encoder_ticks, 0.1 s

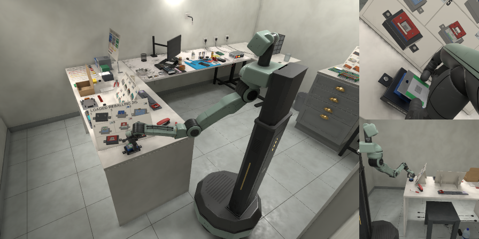R joints -60 49 55 -36 -91 66, 542 568 41, 0 -3 -100, 98 -20 1, 23, tips 22 26 129, 23 84 130, 8 52 83, -13 49 74. Torso joints 503. Base. Camera -406 1074 1019, 57 -58 -58, -69 -72 4
1367,2601,2674,1640,1013,2800,23,22,26,129,23,84,130,8,52,83,-13,49,74,503,0,0,2048

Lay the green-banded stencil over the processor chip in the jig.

1369,2605,2662,1641,1015,2799,20,22,28,128,23,81,129,8,52,83,-13,49,74,503,0,0,2048
